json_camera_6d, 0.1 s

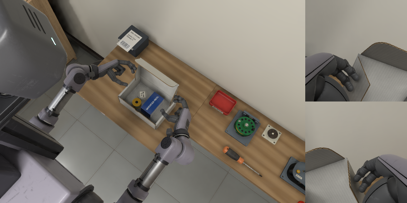R 70 18 1014, -56 -47 69, 74 -65 16, 59, tips 15 13 124, 25 93 123, 5 81 125, -11 40 65, -27 37 59. L -103 -106 1059, 80 51 33, -45 86 -24, 59, tips 15 -12 124, 25 -92 123, 5 -80 125, -11 -40 66, -27 -38 59. Base. Camera 1132, 1 -36 -93
{"right": {"position": [0.070, 0.018, 1.014], "rotation": [-0.369, -0.601, -0.709, 0.743, -0.649, 0.163], "gripper": 0.059, "thumb": [0.015, 0.013, 0.124], "index": [0.025, 0.093, 0.123], "middle": [0.005, 0.081, 0.125], "ring": [-0.011, 0.040, 0.065], "little": [-0.027, 0.037, 0.059]}, "left": {"position": [-0.103, -0.106, 1.059], "rotation": [0.404, -0.045, -0.914, -0.449, 0.861, -0.241], "gripper": 0.059, "thumb": [0.015, -0.012, 0.124], "index": [0.025, -0.092, 0.123], "middle": [0.005, -0.080, 0.125], "ring": [-0.011, -0.040, 0.066], "little": [-0.027, -0.038, 0.059]}, "base": [0.000, 0.000, 0.000]}

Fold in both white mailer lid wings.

{"right": {"position": [0.076, 0.026, 1.014], "rotation": [-0.437, -0.543, -0.717, 0.664, -0.732, 0.150], "gripper": 0.060, "thumb": [0.015, 0.012, 0.124], "index": [0.025, 0.090, 0.124], "middle": [0.005, 0.082, 0.126], "ring": [-0.012, 0.040, 0.065], "little": [-0.027, 0.037, 0.059]}, "left": {"position": [-0.112, -0.110, 1.063], "rotation": [0.365, 0.034, -0.930, -0.539, 0.822, -0.182], "gripper": 0.060, "thumb": [0.015, -0.012, 0.124], "index": [0.025, -0.090, 0.124], "middle": [0.005, -0.081, 0.125], "ring": [-0.011, -0.040, 0.066], "little": [-0.027, -0.038, 0.060]}, "base": [0.000, 0.000, 0.000]}
